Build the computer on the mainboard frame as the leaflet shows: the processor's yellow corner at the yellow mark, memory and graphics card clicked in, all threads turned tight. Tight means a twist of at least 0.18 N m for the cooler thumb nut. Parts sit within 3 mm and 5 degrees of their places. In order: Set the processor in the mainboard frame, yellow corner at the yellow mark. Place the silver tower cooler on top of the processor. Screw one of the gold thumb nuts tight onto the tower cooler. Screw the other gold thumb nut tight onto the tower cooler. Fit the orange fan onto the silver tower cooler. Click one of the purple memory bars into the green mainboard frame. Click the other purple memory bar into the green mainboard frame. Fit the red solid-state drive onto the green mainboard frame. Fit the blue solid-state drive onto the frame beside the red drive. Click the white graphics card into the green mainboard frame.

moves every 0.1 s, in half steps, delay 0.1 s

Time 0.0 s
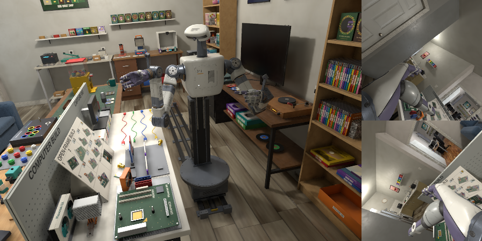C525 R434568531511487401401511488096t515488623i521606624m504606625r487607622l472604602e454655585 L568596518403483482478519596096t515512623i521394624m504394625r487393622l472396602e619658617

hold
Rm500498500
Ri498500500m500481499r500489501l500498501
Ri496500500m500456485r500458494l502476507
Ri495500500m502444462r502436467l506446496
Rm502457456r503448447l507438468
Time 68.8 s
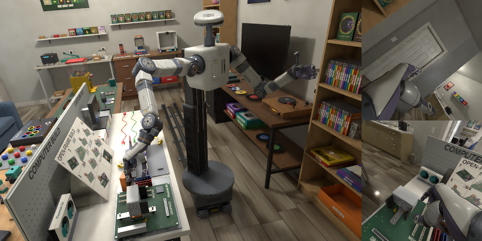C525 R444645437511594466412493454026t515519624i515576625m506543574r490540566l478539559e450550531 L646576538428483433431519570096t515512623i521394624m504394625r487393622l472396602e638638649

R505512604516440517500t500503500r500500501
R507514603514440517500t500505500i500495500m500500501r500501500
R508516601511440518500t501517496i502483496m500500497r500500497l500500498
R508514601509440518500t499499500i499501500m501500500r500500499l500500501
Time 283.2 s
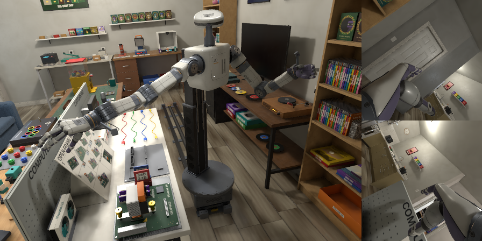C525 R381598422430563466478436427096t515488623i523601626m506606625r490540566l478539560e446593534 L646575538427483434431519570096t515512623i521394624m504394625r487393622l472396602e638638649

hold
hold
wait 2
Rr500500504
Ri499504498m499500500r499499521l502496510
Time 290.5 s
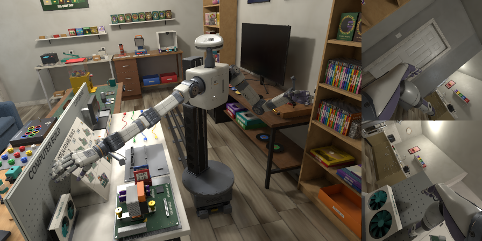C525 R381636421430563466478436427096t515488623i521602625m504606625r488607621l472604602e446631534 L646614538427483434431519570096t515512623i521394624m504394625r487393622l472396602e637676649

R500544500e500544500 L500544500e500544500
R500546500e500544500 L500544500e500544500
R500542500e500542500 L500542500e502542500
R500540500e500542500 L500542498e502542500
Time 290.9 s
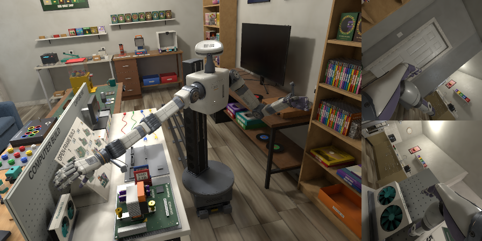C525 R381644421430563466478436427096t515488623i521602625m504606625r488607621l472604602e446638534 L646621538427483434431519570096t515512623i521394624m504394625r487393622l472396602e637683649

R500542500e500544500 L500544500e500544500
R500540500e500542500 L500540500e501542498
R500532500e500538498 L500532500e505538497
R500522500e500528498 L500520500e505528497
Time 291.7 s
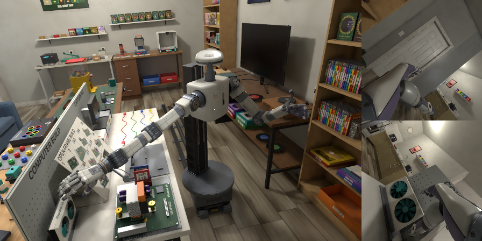C525 R381655421430563466478436427096t515488623i521602625m504606625r488607621l472604602e446650534 L645632538427483434431519570096t515512623i521394624m504394625r487393622l472396602e638695649

hold
hold
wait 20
R497510495t500504501i500499500m500496500r500496500l500497502
R491518490500502500500
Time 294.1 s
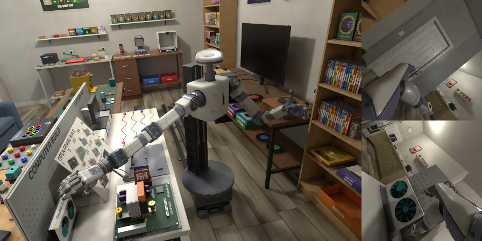C525 R381655421430563466478436427096t515488623i521603625m504606625r488607621l472604602e446650534 L645633538427483434431519570096t515512623i521394624m504394625r487393622l472396602e638695649

R490524486
R489520488
R492520492
R495518495
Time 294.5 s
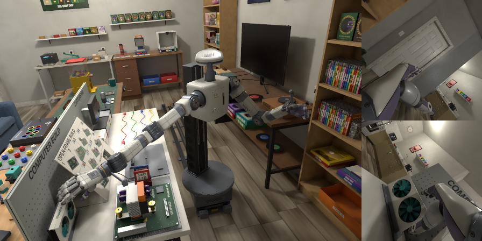C525 R379659419429563467477436427094t515491624i521598627m504603625r488603621l472601604e449647530 L645633538427483434431519570096t515512623i521394624m504394625r487393622l472396602e638695649

R498518499
R500518500
R500520500i501504499
R500522498t500504501i501504499r500495500l500497501
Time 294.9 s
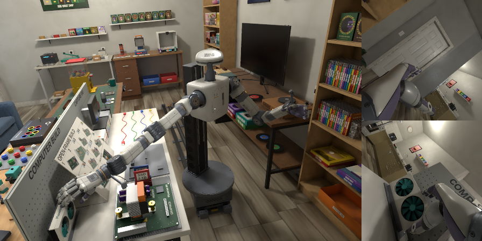C525 R379662419429562466478435427096t515491624i520601626m504603625r488603621l472601604e452647528 L646633538427483434431519570096t515512623i521394624m504394625r487393622l472396602e638695649

R500518498500500498500t500502501i502500499m500498500r500498500l500499501
R501512496500498500500t499503500i502500500m500496500r500497500l500498501
R503510495500496500500t500509501i502495502m500498500r500498500
R505508495t500509501
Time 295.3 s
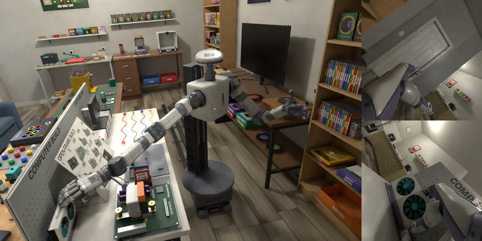C525 R379663419429562465478434428095t515494624i519606624m504601625r488600621l472600605e452648528 L646633538427483434431519570096t515512623i521394624m504394625r487393622l472396602e638695649

R507506496500496498500i502494502
R507506496
R507506494500496500500
R505506495
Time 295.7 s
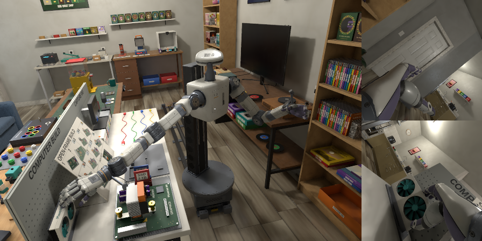C525 R380663418430561463479433429085t516502625i518604624m504600625r488598621l472599605e451649529 L646633538427483434431519570096t515512623i521394624m504394625r487393622l472396602e638695649

hold
R503506497502498500500
hold
hold
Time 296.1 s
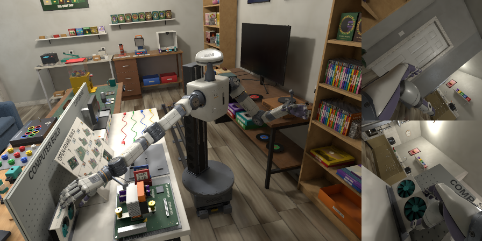C525 R380663418431561462480433429084t515503625i518604625m504600625r488598621l472599605e450649529 L646633538427483434431519570096t515512623i521394624m504394625r487393622l472396602e638695649

hold
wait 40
R504506499504498499500
R508504498504496499500
R508504498504494499500
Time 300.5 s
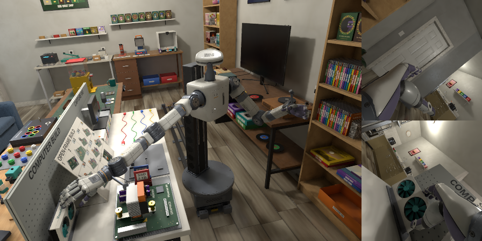C525 R380663418431561462480433429085t515503625i518604624m504600625r488598621l472599605e450649530 L646633538427483434431519570096t515512623i521394624m504394625r487393622l472396602e638695649

R508504498504494499500t500503500i503494502m500497500r500497500l500498501
R508504500
R510504500504496501500
R510506500504494501500
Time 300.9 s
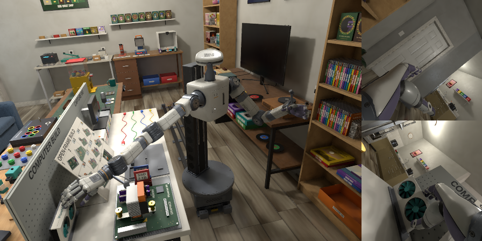C525 R382663418432562461482434427081t516505625i519603625m504598625r488596621l472597606e448649532 L646633538427483434431519570096t515512623i521394624m504394625r487393622l472396602e638695649

R508506498
R504506499504496499500
R501506498504498499500i502496501
hold
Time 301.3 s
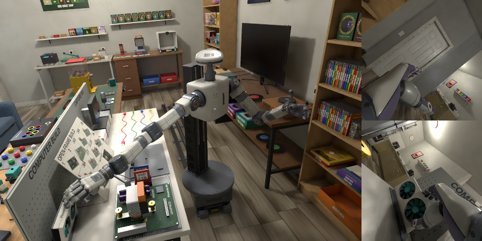C525 R383663418433562460484435426079t516505625i519602625m504597625r488595621l472597606e446650533 L646633538427483434431519570096t515512623i521394624m504394625r487393622l472396602e638695649

hold
hold
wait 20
R506510499499500496500
R508512500499500494500
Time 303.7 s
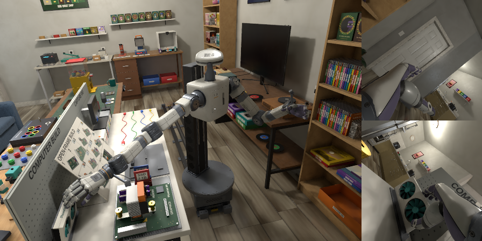C525 R384663418434563459484435426079t515505625i518601625m504597625r488595621l472597606e446650533 L646633538427483434431519570096t515512623i521394624m504394625r487393622l472396602e638695649

R510514500496500493500
R510514500496500493500
R510514498496500491500
R510514498498500492500
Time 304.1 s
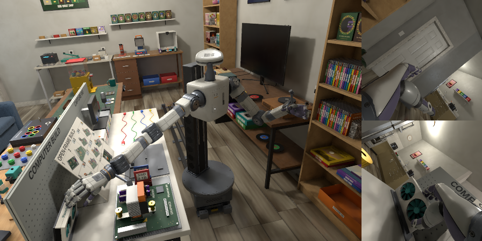C525 R386663418436564457481433429080t515505625i518602625m504598625r488595621l472597606e446652534 L646633538427483434431519570096t515512623i521394624m504394625r487393622l472396602e638695649

R506514499501500494500
hold
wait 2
R497510497504498501500
R497508495505498503500
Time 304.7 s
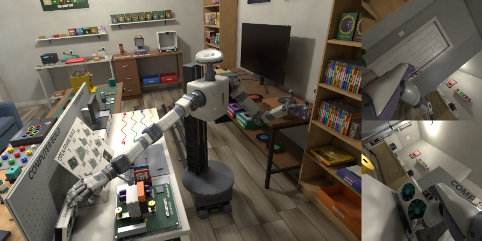C525 R387664418438565456479432430080t515505625i519601625m504599625r488595621l472597606e446653535 L646633538427483434431519570096t515512623i521394624m504394625r487393622l472396602e638695649

R497506495505496503500
R497504495505496503500i502497501
R497504497505494503500
R499502494505494505500
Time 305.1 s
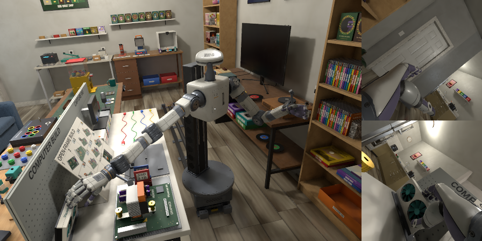C525 R387663417437564455482432429078t515505625i519600626m504597625r488595621l472597606e446652535 L646633538427483434431519570096t515512623i521394624m504394625r487393622l472396602e638695649

R499502494505494505500t500502500i502496501m500498501r500498500l500498501
R499502494m500498500
R497502497503496503500
R497502497503496505500t500501500m500499500r500499500l500499501
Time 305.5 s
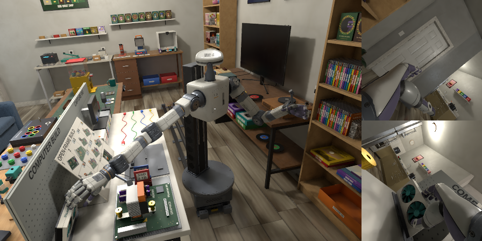C525 R386662416437563454487433427075t516507625i519597626m504596626r488594621l472595607e446651534 L646633538427483434431519570096t515512623i521394624m504394625r487393622l472396602e638695649

Rt500502500i501498500m500499500r500499500
Ri501498500l500499500
R500504498i501498500r500499500
Ri501497500m500499500r500498500l500499501
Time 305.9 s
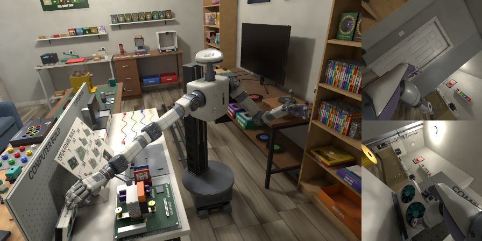C525 R386662416436561454490433426072t516508625i520596626m504595625r488593621l472593607e446650534 L646633538427483434431519570096t515512623i521394624m504394625r487393622l472396602e638695649

Rt500501499m500498500
hold
Rt500502499i501497500m500498500r500498500l501498501
Rt500503500i501495500m500497500r500497500l501497501
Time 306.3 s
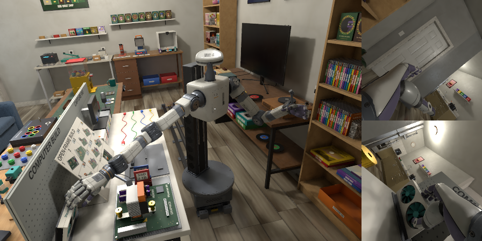C525 R386662416436561454490433426069t516510624i520595626m504592625r488590621l472592608e446650534 L646633538427483434431519570096t515512623i521394624m504394625r487393622l472396602e638695649

Rt500504500i501494500m500496500r500496500l501496501
Rt500504500i501494500m500496500r500496500l500496501
hold
hold
Ri500495501
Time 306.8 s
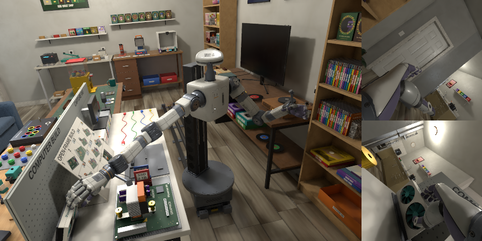C525 R386662415436561453490433426062t516515624i521592626m504590625r488586621l472588609e446650534 L646633538427483434431519570096t515512623i521394624m504394625r487393622l472396602e638695649

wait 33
R500508502504498501500
R503508503505494505500
R503508503506492507500i500496500
R501510504505492505500t500503500i500494500m500496500r500497500l500498500
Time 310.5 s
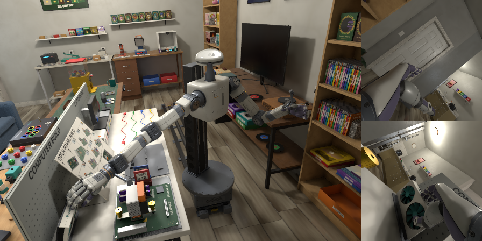C525 R387662416436560452494434425061t516515624i521592626m504590625r488586621l472588609e444650536 L646633538427483434431519570096t515512623i521394624m504394625r487393622l472396602e638695649

R501510504505494505500m500496500
R501510504506494507500l500498500
hold
hold
